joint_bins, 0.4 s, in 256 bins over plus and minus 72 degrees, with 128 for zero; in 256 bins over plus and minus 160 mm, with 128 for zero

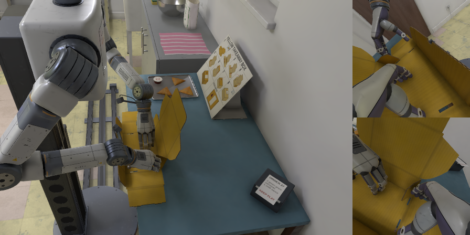R joints -44 11 -13 125 10 -41 11, 244 -106 855, -3 31 -95, 99 11 0, 88, tips 15 -5 124, 20 98 126, 4 98 125, -13 99 122, -27 99 105. L joints 4 40 -58 111 48 -47 -42, 253 61 816, 1 -1 -100, -1 100 -1, 85, tips 16 4 124, 21 -94 126, 3 -97 125, -13 -97 121, -27 -96 107. Torso joints 864. Base. Camera 196 -828 1761, 17 73 -67, 99 -15 8

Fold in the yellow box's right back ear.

132 132 123 126 122 128 138 231 128 128 128 128 127 128 128 128 128 128 128 128 128 128 128 128 128 128 128 128 128 128 185 129 126 128 128 129 128 128 129 128 128 128 128 128 128 128 128 128 128 128
